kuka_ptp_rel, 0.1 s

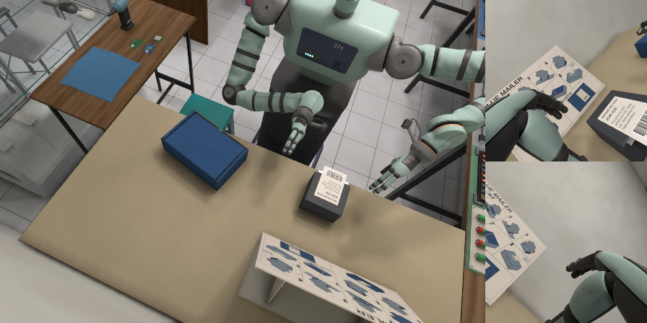R joints 51 13 -65 118 -12 -118 105, 476 32 132, 85 -3 -53, 53 -2 85, 81, tips 12 -11 103, 18 89 104, 3 89 105. L joints 47 115 -41 132 89 -26 48, 460 296 173, 20 -23 -95, -93 25 -26, 75, tips 13 5 105, 18 -83 105, 3 -83 105. Torso joints 206. Base. Camera 971 43 905, -45 -14 -88, -44 89 9

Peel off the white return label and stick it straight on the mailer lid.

R: PTP_REL {A1 -0.01, A2 0.25, A3 0.11, A4 -0.01, A5 0.10, A6 0.22, A7 0.10}
L: PTP_REL {A1 0.10, A2 -0.61, A3 0.24, A4 -0.15, A5 -0.17, A6 -0.80, A7 0.47}
L: GRIP(74.5)
SET_base({forward -15.9, left 19.7, turn_left 0.78})
